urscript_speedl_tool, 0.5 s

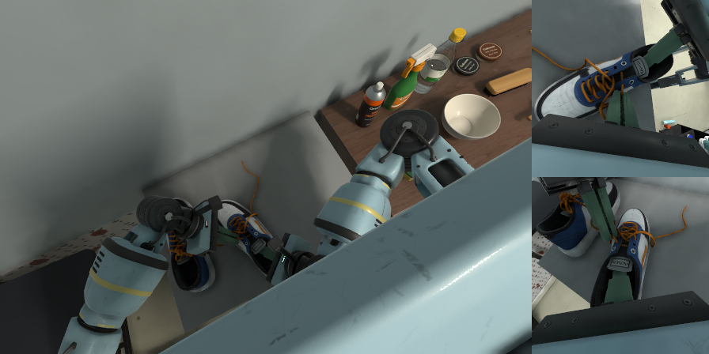R -76 654 37, -63 72 28, 41 0 91, 0. L -157 648 65, 54 82 -17, 10 -27 -96, 3. Base. Camera 744, -11 94 33, 99 11 0

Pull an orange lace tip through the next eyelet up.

speedl(in_tool([0.000, 0.000, 0.000, 0.00, 0.00, 0.00]), a=5) # right
rq_move(255) # right
speedl(in_tool([-0.001, 0.000, -0.003, 0.00, 0.00, 0.00]), a=5) # left
rq_move(221) # left
set_base([0.000, 0.000, 0.000])
